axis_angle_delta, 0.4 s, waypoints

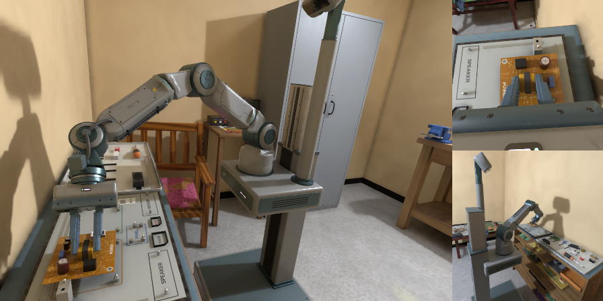R 652 410 74, 1 65 -76, 100 0 1, 25. Base. Camera 574 871 417, -38 -88 -30, -93 37 9

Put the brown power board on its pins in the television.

position: -0.7 -0.2 -0.1; rotation: 0.24 -0.07 -0.97 0.6; gripper: 1.4
base: 0.0 0.0 0.0
